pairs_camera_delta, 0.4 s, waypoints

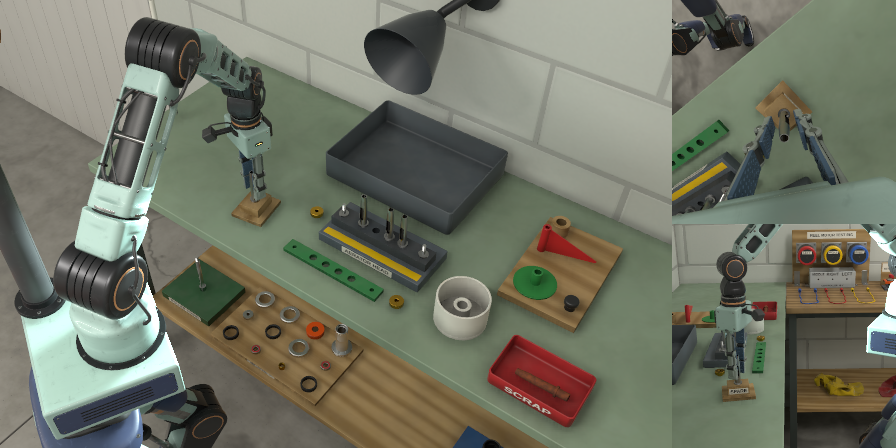R -184 -88 1693, 1 70 72, -55 -59 58, 36. Base. Camera 2025, -1 -70 -71

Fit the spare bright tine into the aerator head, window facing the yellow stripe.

position x=+0 y=+0 z=-1 rotation rx=+0.1 ry=+0.0 rz=+0.0 grip=-27 | base forward=+0 left=+0 turn_left=+0.0
